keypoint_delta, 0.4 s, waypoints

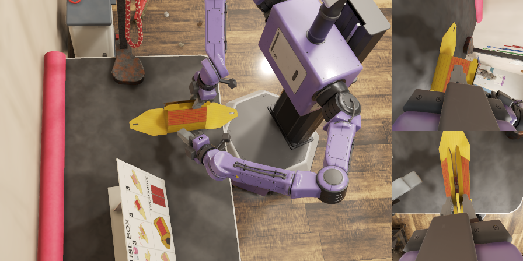R 154 1524 795, -19 98 -5, -26 1 97, 26. L 112 1550 685, -55 44 71, -17 -89 42, 0. Base. Camera 1654, 9 91 41, 99 -10 0

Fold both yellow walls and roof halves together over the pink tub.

R499500500500501504502501495 L439540487500525484506523484 B500500500
